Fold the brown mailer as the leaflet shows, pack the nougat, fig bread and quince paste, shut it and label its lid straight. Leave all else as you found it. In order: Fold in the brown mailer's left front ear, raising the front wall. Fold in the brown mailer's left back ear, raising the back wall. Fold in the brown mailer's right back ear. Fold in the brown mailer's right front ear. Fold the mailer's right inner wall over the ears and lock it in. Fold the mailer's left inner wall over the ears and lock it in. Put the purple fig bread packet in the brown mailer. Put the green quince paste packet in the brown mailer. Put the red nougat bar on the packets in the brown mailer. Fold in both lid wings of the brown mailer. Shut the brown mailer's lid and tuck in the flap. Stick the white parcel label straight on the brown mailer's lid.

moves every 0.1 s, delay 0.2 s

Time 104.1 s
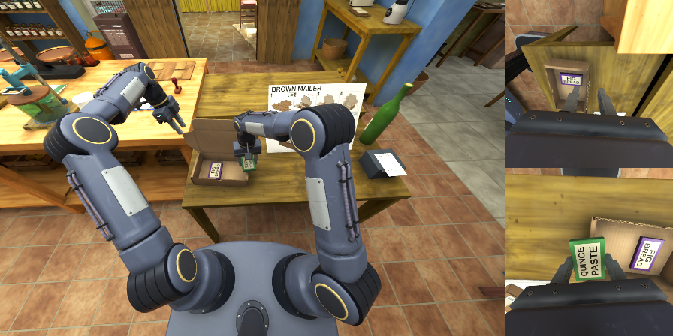C555 R491655364501600500401501486059e531555308 L424625387527596498504501600034e412563309 E502554

R467509503500511500500
R482507501
hold
hold
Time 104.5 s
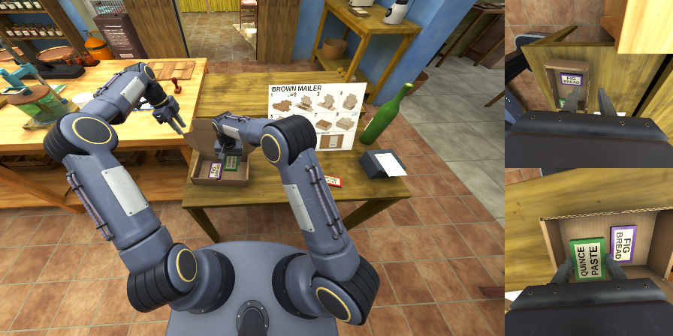C555 R474657366501600500400501504059e518563310 L424625387527596498504501600034e412563309 E502554

hold
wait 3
R502498499
hold
hold
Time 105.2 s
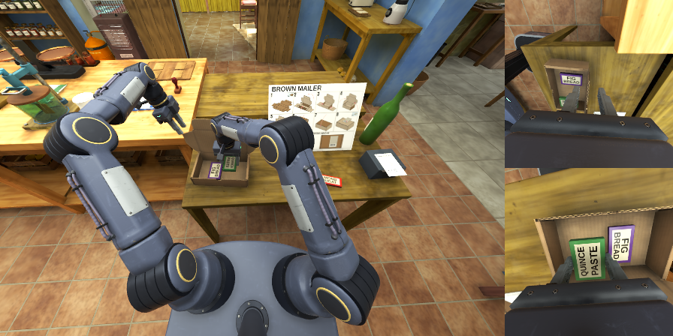C555 R473658366500600500400500504059e517564310 L424625387527596498504501600034e412563309 E502554

R501499499500501500500
hold
R501508498
R502525499
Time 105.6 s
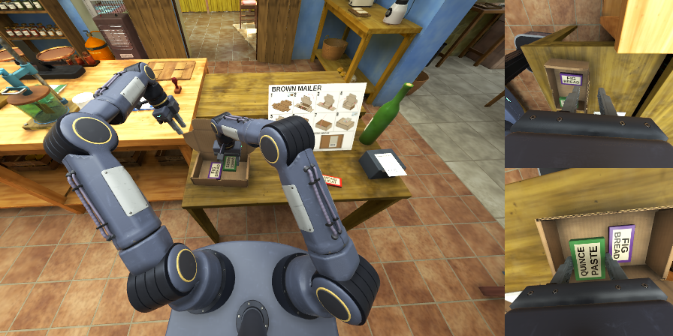C555 R473658366500600500400500505059e517564310 L424625387527596498504501600034e412563309 E502554

R502534500
R501533499
R501524499
R501515498
